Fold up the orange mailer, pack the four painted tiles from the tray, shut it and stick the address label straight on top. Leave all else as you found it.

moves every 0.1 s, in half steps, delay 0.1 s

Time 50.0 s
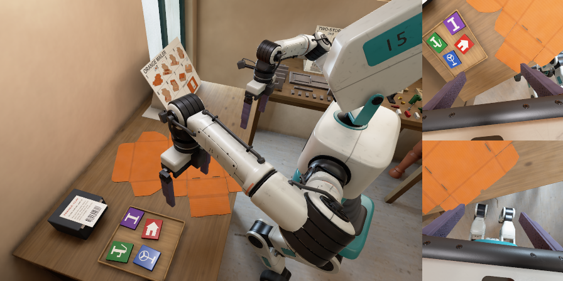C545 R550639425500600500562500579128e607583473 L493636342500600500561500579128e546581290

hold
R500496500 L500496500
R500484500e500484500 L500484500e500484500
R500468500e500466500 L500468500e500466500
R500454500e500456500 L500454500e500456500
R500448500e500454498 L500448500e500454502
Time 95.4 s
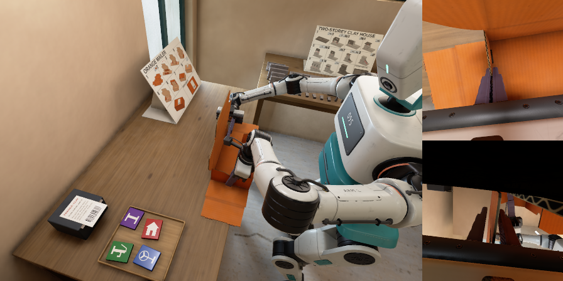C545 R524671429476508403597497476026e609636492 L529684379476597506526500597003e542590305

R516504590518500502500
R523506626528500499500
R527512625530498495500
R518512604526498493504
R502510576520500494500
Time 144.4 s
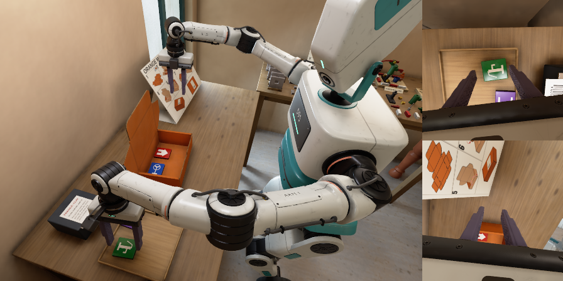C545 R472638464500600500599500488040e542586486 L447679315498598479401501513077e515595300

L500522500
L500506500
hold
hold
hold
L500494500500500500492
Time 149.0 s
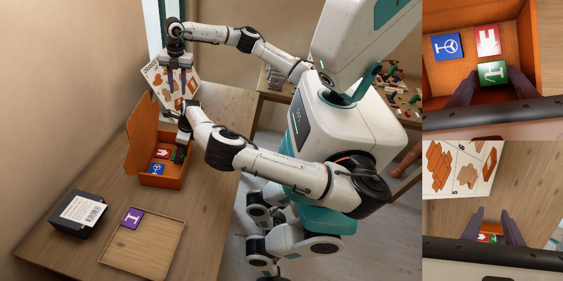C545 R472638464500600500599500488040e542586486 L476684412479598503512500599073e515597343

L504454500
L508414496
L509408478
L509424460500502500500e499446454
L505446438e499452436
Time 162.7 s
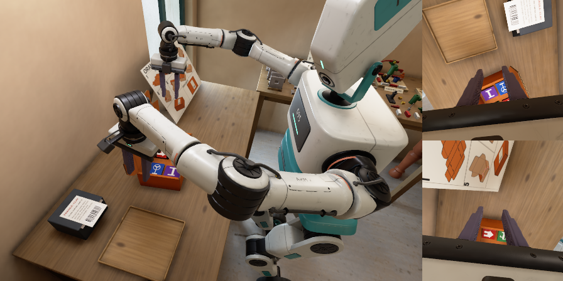C545 R463640458495600501599505488044e538586479 L451643355489599501406489533044e517578305

R449512467500500510500 L452498507504470500500
R465506477 L472500507502484502500
R486502490
R498500500500500502500
hold
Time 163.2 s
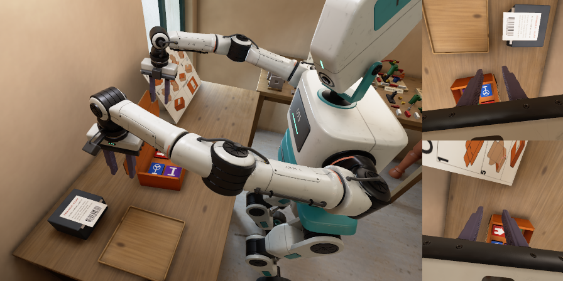C545 R454642452490600501599510488044e532588469 L442643356490599502401490512044e514582318

hold
R498500478 L502500518
R497500458 L507500538
R497500452 L509500548
R497500456500500500460 L507500544500500500460
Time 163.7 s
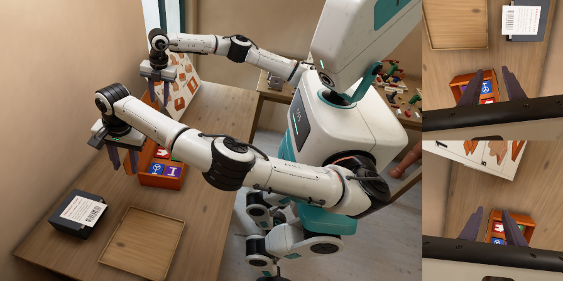C545 R453642446490599501599510488044e532588467 L443642361489599502401489512044e514582321

R497500472500500500460 L505500528500500500460
R500500492500500500460 L502500508500500500460
hold
R500500500500500500460 L500500500500500500468
R500500500500500500479
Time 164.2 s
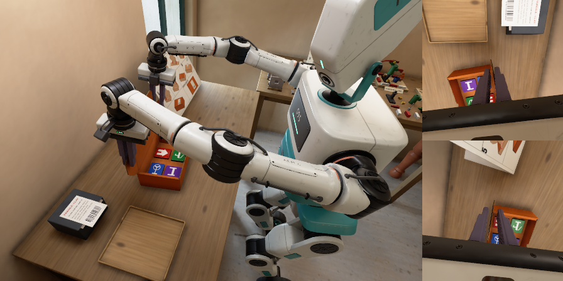C545 R453642441490599501599510488010e530587464 L444642366489599501401489512003e514582325

hold
hold
R502500500500506500500 L502500500500494500500
R518500496496534500500 L518502500504466500500
R534502491494566502500 L534502501506432500500e507472458
R538504483490586502500 L540504507510412498500e509470466
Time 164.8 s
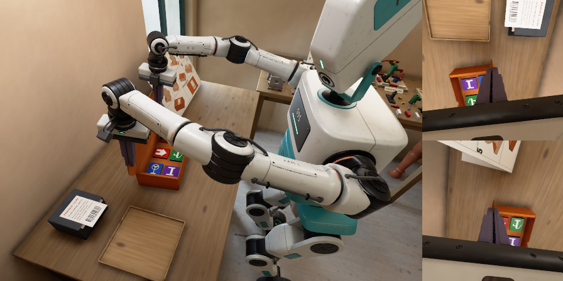C545 R455643441490599501597510476002e531587466 L445643366489599501401489501002e515581323

R533504477488598500500 L538504513510402498500
R527504471488604502500 L534504521512396498500
R523504465488604504500 L533504527512396500500
R517504464486602506500 L527504531514398502500
R513506464486596510500 L523506531514404506500
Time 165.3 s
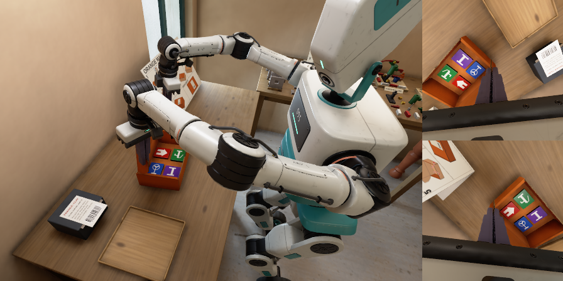C545 R463644435487599502539507408002e535587474 L455644370487599502440494420002e517574316

R515512470488576520500 L525510525516424518500
R521518478491552532500e527492545 L526518515515448530500
R528524489497526540500e535496555 L530524505513474538500
R532532495503508544500e535510555 L532530497507492544500
R530538497505502548500 L530538493505496546500e516478484
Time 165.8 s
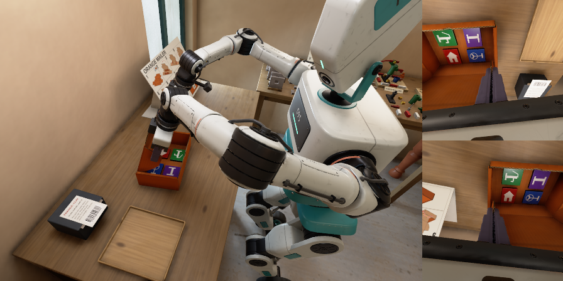C545 R469649428459591505479496402002e542587486 L463648375459591505497504400002e524561309

R528542499507502548500 L528542493505498546500e500500498
R522542499507500546500 L524542493503500544500e482528506
R516536502507500542500 L518538496503500542500e470550511
R508522500505500526500 L508522500505500526500
R502506500 L502508500
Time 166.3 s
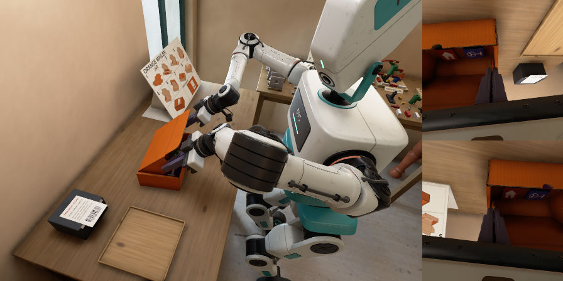C545 R476658427426567509483494402002e545595491 L469658374426567509493506400002e521567309

hold
L500500500
hold
hold
R498500500500500502500
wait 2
R498498502500502502530
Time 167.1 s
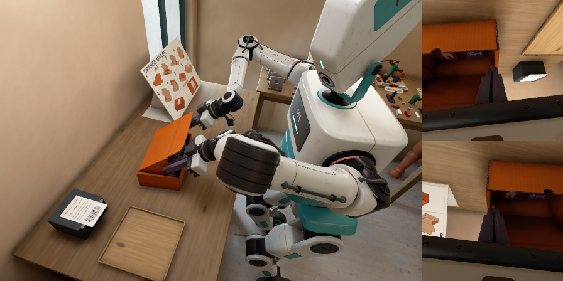C545 R476659427424565509483494402002e545596491 L469659374424564509493506400002e520568310

hold
hold
hold
R500500498
R502502498500500500500
R504498500
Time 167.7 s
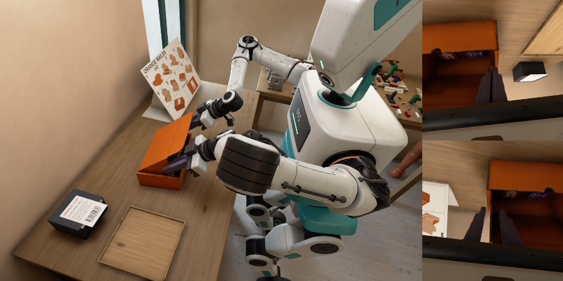C545 R476659427424564509482494402032e545596491 L469659374424564509494506400002e520568310

R532474499506494500500
R560450501510488496508
R552460513484490484500
R529482523451492469500e606492586
R517488528435494461500
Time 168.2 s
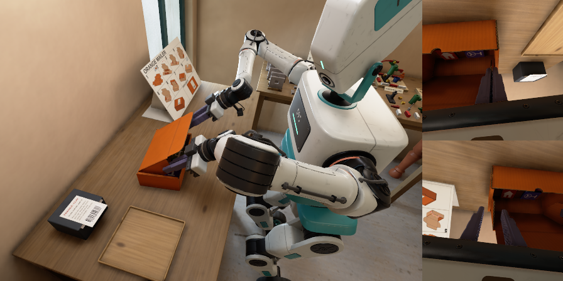C545 R486652429429571499488487401040e552592498 L469659374424564509493506400002e520568310

R513482526431494464500
R509480524431494464500e589542546
R507478524431496464500e559556527
R504476520431494464500e534548511
R504472514431494464500e512534504
